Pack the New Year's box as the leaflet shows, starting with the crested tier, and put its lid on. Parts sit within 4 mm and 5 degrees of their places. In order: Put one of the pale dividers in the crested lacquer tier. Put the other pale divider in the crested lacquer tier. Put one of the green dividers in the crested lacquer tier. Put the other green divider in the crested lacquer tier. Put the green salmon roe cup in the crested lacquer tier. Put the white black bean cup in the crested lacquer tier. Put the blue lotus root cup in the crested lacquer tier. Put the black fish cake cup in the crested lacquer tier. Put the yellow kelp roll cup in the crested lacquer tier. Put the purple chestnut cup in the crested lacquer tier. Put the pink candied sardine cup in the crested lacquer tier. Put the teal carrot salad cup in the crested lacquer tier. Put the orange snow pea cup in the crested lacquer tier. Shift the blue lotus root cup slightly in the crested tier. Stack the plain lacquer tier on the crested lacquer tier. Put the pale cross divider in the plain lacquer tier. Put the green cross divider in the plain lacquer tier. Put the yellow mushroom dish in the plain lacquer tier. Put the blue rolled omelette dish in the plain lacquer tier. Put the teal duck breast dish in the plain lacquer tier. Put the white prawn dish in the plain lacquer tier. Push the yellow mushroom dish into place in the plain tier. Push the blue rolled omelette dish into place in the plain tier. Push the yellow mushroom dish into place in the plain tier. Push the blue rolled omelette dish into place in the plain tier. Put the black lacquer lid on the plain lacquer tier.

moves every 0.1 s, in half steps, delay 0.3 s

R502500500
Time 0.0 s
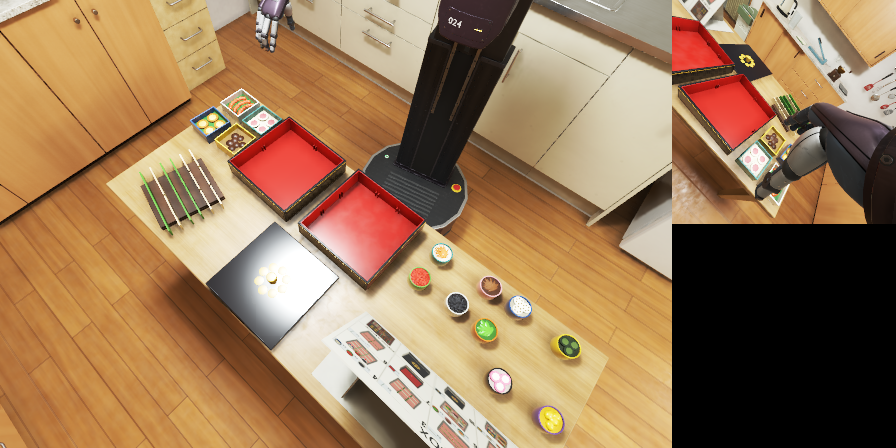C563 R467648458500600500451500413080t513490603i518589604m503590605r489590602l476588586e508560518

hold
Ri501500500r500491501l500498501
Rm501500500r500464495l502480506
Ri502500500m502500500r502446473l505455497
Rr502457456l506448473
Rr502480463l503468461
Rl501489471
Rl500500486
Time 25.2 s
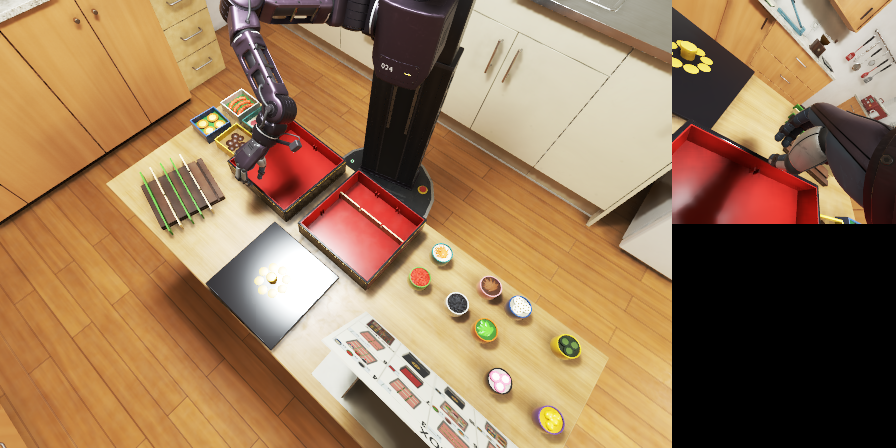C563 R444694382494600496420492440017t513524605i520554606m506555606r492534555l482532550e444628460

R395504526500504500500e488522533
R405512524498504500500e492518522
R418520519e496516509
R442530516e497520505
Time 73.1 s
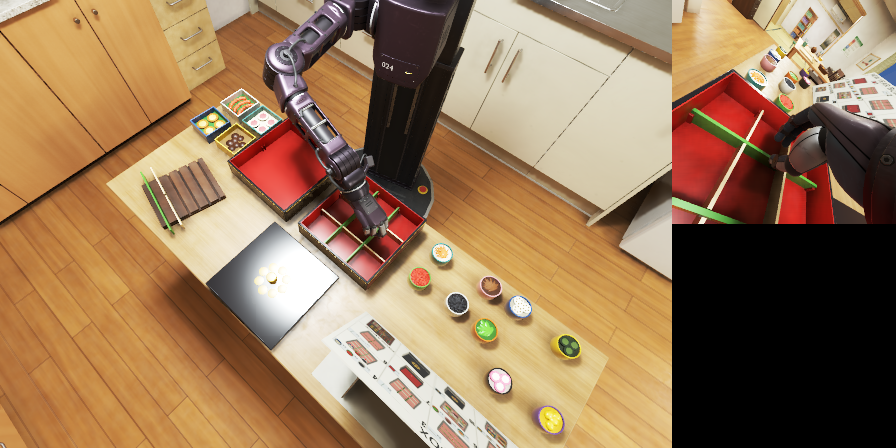C563 R527699350506599491566489426017t512524604i520554605m506554605r492534555l482534548e471639423

hold
hold
hold
Ri500502500
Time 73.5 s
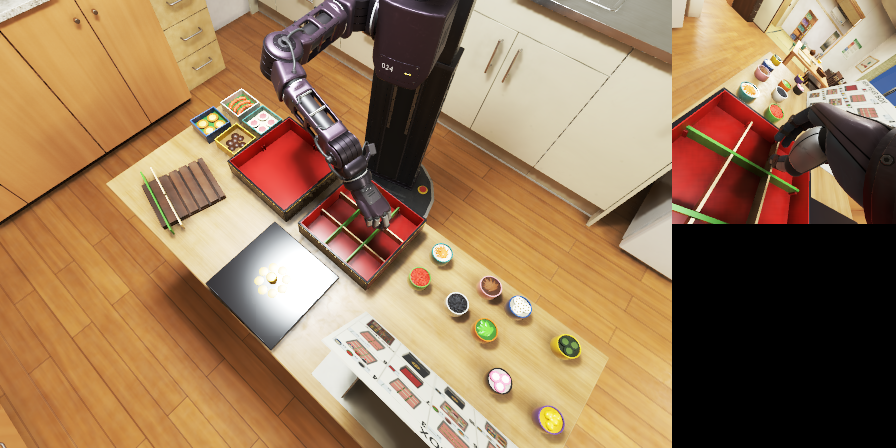C563 R528691350507599491567489426017t512524604i520554605m506554605r492534556l482533550e471636424

Rt500492502i499510502m499494497
Rt500480502i498523502m499483480
R502498502t500471500i496529499m499482465
Rt501473497i494524496m501490465
Rm501499478
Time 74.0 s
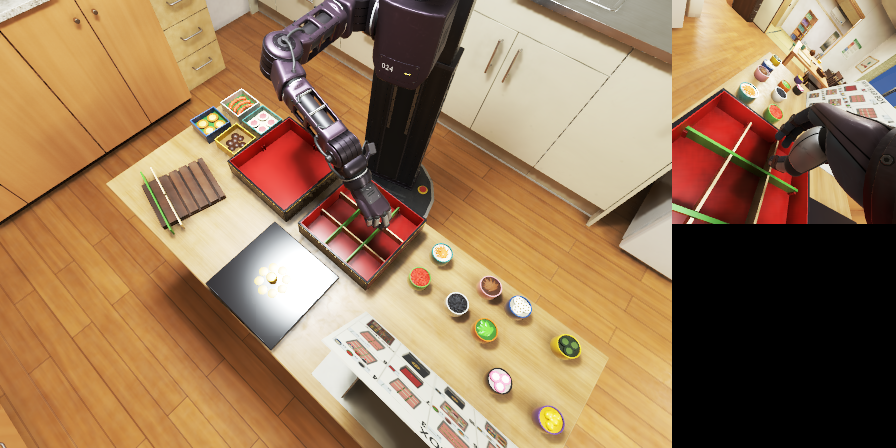C563 R528691350507599491567489426027t512516606i519565608m504546599r492534556l482533550e471636424

hold
Rt500497499m500500497
hold
Rm500500499
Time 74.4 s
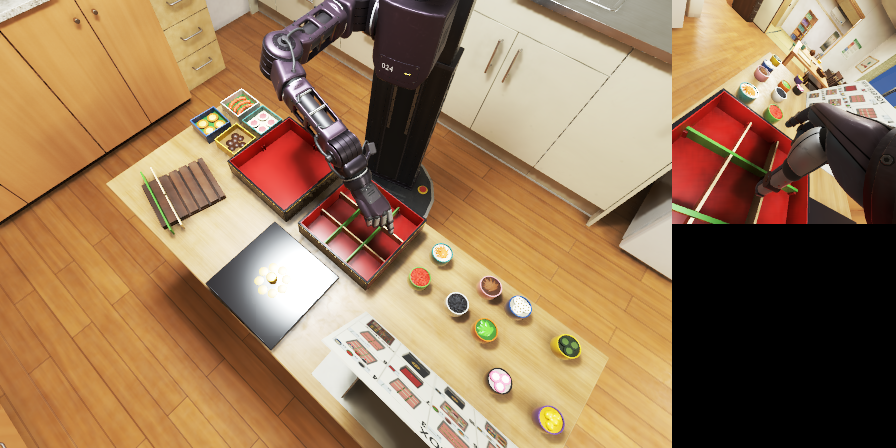C563 R528691350507599491567489426059t513490603i513589604m505537564r492534556l482533550e471636424

B500503499
B501509496
B502516492
B503523489
B503530487
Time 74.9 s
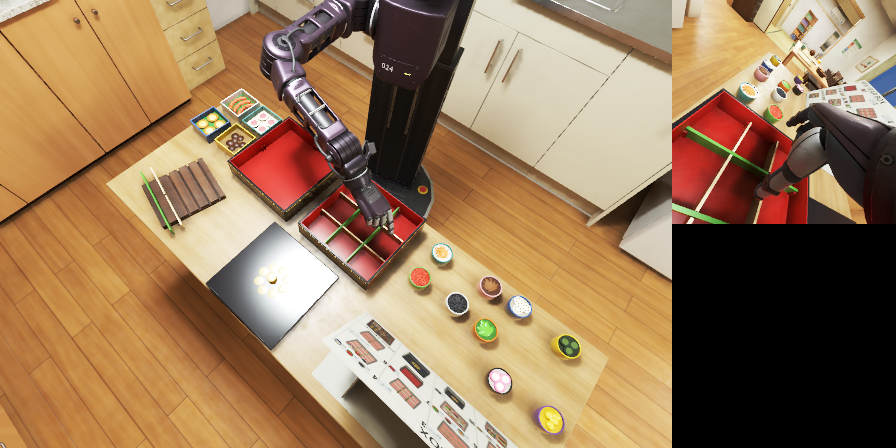C563 R528691350507599491566489426061t513489603i513589604m505537563r492534556l482533550e472636423

B504536484
B505541481
B506547479
B506551477
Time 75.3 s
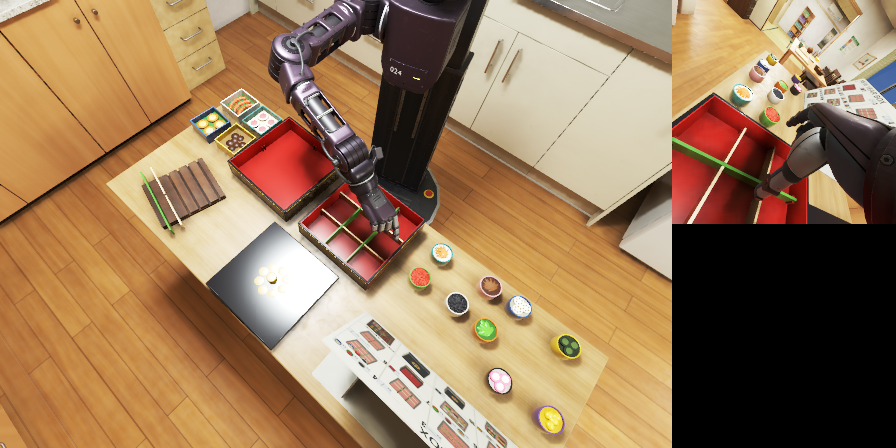C563 R533691345506599491564489424061t513489603i513589604m505537563r492534556l482533550e480636420

B507556474
B508560472
B509564471
B509567469
